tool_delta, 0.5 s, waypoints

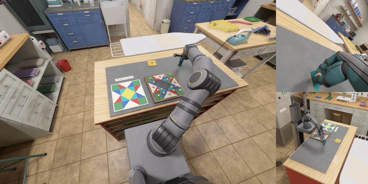R 355 502 654, 1 100 3, 41 -4 91, 7, tips 12 28 105, 18 47 106, 3 49 105. Base. Head -14 54. Camera 574, 0 81 58, 100 0 0

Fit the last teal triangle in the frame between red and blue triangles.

R591308493501500523493t500503499i499497498m500499500 B500500500
